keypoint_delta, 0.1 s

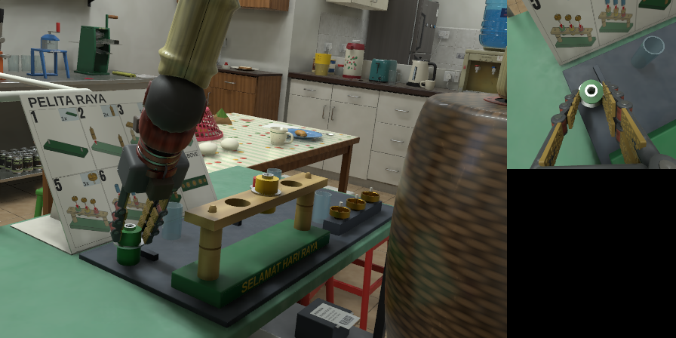R -175 334 832, -28 85 45, 84 0 54, 38. Camera 410, 2 25 97, 100 -9 0

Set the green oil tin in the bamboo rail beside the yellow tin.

R501496500507499505490500494
